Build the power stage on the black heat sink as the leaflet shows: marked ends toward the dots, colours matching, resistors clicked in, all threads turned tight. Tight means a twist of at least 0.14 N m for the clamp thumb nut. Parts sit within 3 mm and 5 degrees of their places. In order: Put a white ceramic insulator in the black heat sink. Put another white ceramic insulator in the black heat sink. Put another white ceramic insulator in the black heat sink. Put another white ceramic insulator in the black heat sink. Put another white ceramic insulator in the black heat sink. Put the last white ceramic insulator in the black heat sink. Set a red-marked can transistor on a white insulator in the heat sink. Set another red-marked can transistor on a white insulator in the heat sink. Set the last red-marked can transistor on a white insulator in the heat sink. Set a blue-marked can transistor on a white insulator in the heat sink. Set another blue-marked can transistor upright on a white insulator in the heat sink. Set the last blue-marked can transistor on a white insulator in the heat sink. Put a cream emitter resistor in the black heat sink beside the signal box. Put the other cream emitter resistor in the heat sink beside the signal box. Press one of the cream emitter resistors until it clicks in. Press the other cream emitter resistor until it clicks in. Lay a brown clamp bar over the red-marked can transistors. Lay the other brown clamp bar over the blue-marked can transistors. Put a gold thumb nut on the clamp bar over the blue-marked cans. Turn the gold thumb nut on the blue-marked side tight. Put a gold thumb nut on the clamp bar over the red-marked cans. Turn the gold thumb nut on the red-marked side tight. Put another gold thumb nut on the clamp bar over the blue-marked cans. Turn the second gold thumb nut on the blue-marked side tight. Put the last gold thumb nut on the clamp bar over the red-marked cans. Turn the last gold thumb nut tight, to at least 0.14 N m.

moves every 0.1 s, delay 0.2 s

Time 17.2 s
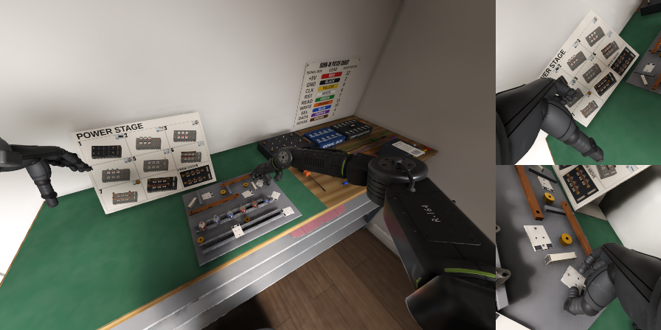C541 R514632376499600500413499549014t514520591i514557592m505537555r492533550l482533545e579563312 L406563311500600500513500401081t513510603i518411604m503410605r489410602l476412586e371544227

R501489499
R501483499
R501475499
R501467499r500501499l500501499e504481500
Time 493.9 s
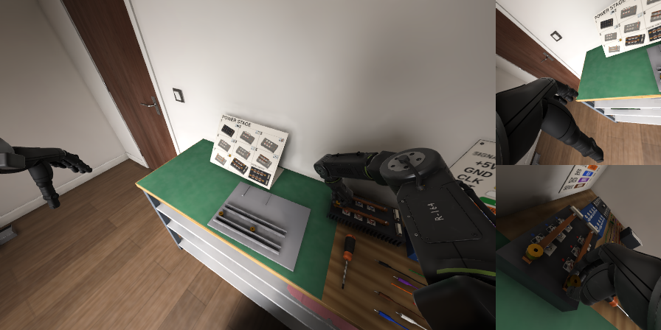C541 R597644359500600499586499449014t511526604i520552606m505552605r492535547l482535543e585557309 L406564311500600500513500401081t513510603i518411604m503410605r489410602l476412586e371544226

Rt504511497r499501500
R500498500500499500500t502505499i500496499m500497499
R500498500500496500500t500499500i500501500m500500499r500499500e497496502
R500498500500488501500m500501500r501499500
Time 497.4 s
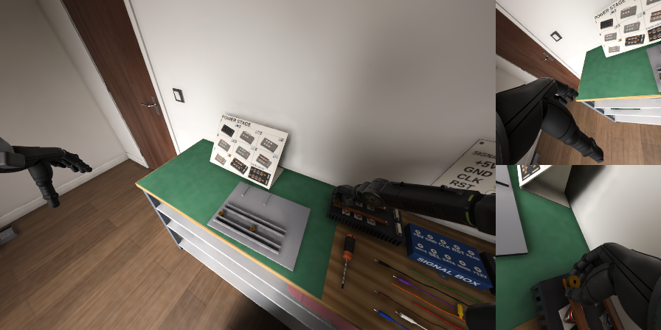C541 R597643359501600500484500599015t513524604i520551605m505552605r492534554l482533549e618556278 L406563311500600500513500401081t513510603i518411604m503410605r489410602l476412586e370544227

R500499499500542500500r500500498
R501499500501554499500t501508498m500494497r500500498l501501498
R501499500502561499500t502509498i499494499m500492497r500500498l500500498
R501499500502564499500t502511497i498494498r500500498l500500498
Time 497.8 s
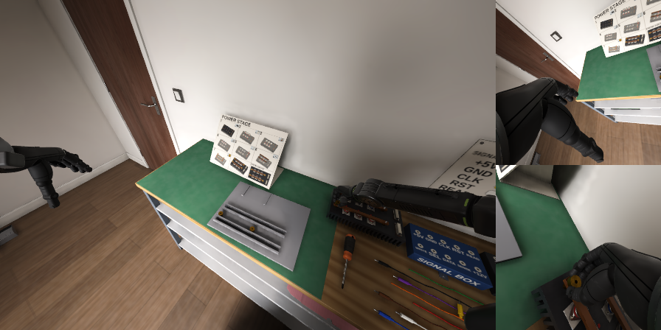C541 R596644358500600498515502599014t512525604i520551605m505553605r492534551l483533547e618559278 L406563311500600500513500401081t513510603i518411604m503410605r489410602l476412586e370544227

R500499500501565499500r500500498l500500498e473507536
R500499499500565499500r500501498
R500499499500565499500l500501499e461499544
R499499499500565499500e455492545
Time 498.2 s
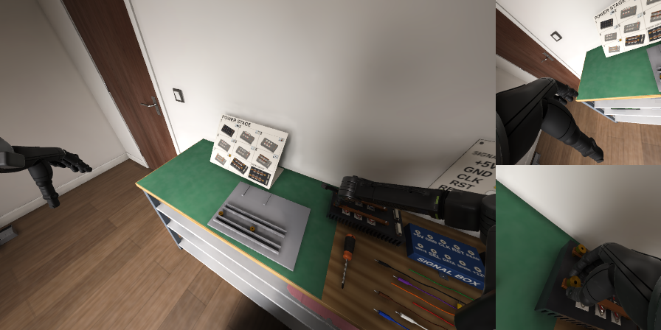C541 R597644359500600499577501563014t512525604i520550605m505551605r492534549l482533544e611562289 L406563311500600500513500401081t513510603i518411604m503410605r489410602l476412586e371544227

R500499499499565499500e447486547
R500499498499565499500r499501499l500501499e440485546
R500498499500561499500e439489540
R499496501501542499500
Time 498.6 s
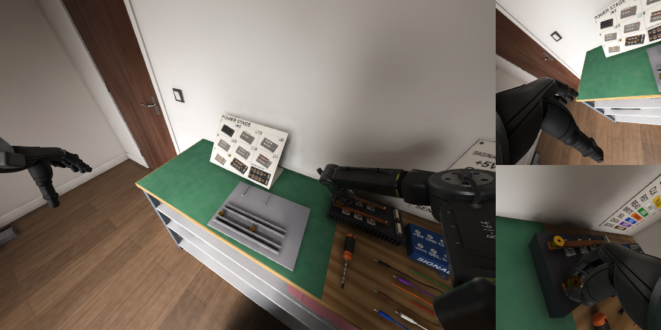C541 R597644359499600499600501493013t513525604i519550605m505551605r492535548l482534543e595558303 L406563311500600500513500401081t513510603i518411604m503410605r489410602l476412586e371544227

R499496501501522499500
hold
hold
R499498500500501500500t501509498i500495499m500494497r500501499
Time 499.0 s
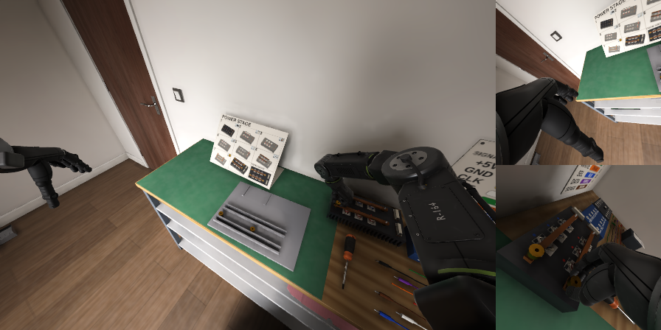C541 R597644358500600499586500450014t512525604i519551605m505552605r491535547l482535543e585557309 L406563311500600500513500401081t513510603i518411604m503410605r489410602l476412586e371544226

Rt501507498i500496499
hold
hold
R500498500500499500500t501504499i499498499m500497499
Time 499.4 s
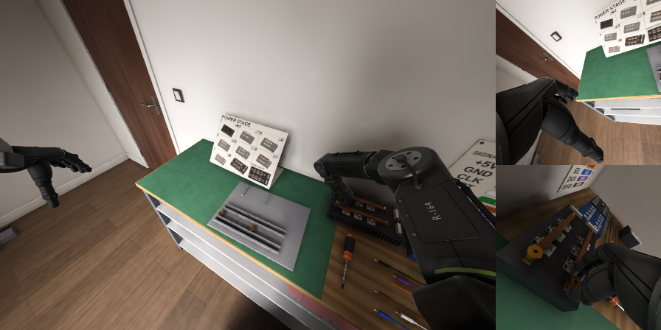C541 R597644359500600499586499449014t512525604i520551605m506553605r491536547l482535542e584557310 L406563311500600500513500401081t513510603i518411604m503410605r489410602l476412586e370544227

R500498500500498500500t500500501i500501500m500500501
R499498500500491500500t500499500m500501500
R500498499500482500500t500498500i500502500m500502500
R500500498500466500500t500497500i500502500m500502499
R501500498500450500500t500496500i500503500m500503499e536489480
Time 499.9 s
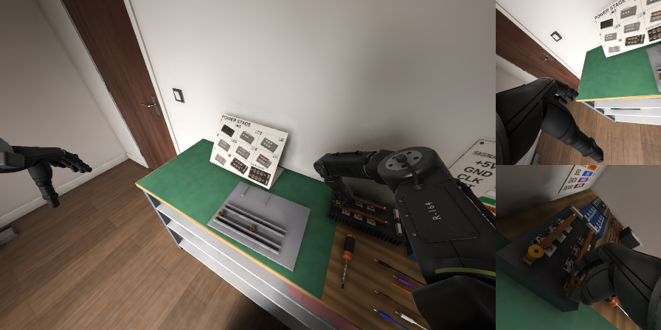C541 R597643359500600499589499454017t512525604i520553605m506555606r491536547l482535542e585556309 L406563311500600500513500401081t513510603i518411604m503410605r489410602l476412586e371544227

R500500497500438501500t500498500i500504500r500499501l500500501e550499468 Le500499501
R499500498500432501500r500497503l500499503e558510457 Le500499501
R499499499501430501500r500499504l500498505e557516449
R500498499501430501500r500499503l500499504e551517447
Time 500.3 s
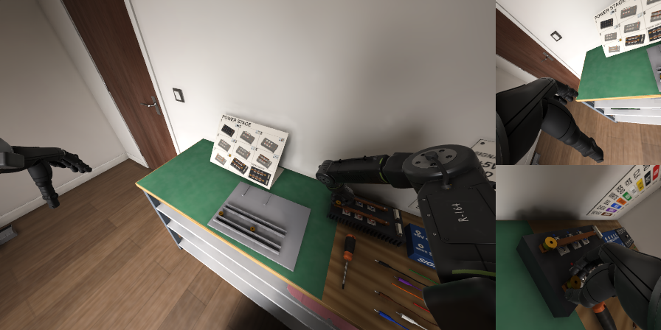C541 R597644358500600498600500509023t512521604i520556605m506558605r491535547l482535543e600554300 L406564311500600500513499401081t513510603i518411604m503410605r489410602l476412586e371544226

R501497499502430500500t500499500r500500505l500500502
R502498499502430500500l501500501
R501499498501434500500r500500504l501500501
R501499497501440500500r500500502l500500501
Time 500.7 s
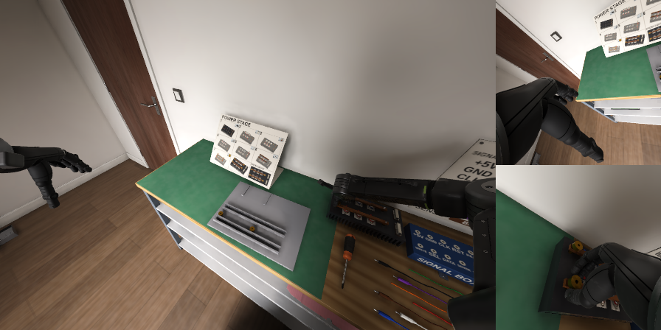C541 R596644359501600499561501579024t512521604i520557605m506558605r492534552l481533547e614558284 L406563311500600500513500401081t513510603i518411604m503410605r489410602l476412586e370544227

R501499497501446501500l500500501
R502498499502461501500l500500501
R502497501502478501500
Rl500500501
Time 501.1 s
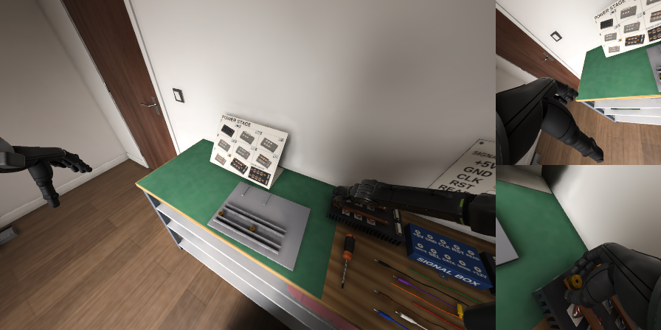C540 R596644358501600498496502600025t512521604i520557605m506558605r492534555l482533548e618556278 L406563311500600500513500401081t513510603i518411604m503410605r489410602l476412586e370544227

R501499500
hold
Rl501500501
hold
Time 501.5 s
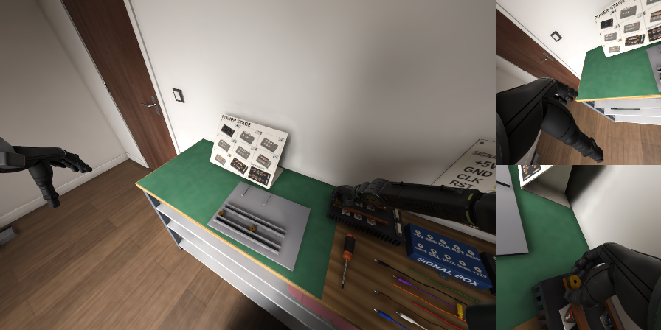C541 R597644358501600500483500599025t512521604i520557605m506558605r492534555l482533549e618555278 L406563311500600500513500401081t513510603i518411604m503410605r489410602l476412586e370544227

Rt501503500i500496500m500496500
Rt501504500i500495500m500495500
hold
Rt500504500i500495500m500495500
Ri500495500m500495500
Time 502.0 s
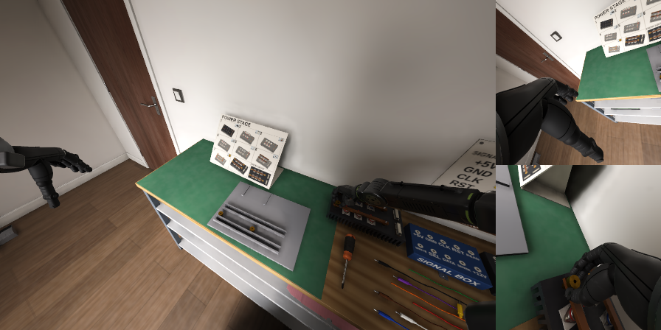C541 R597644359501600500484500599017t513524604i520553605m506554605r492534555l482533550e618555278 L406563311500600500513500401081t513510603i518411604m503410605r489410602l476412586e370544227

Rt500501500i499499500m500499500
Rt500506498i499498498m499498498r500500499l500500499
Rt501511497i498496498m499495497r500500497l500500498
R499500498500505500500t501512496i499494498m499494497e501506497
R499500498500520500500t501512496i499493498l501500498e502512494
R500499499500536500500m500494498r500500498l501500498
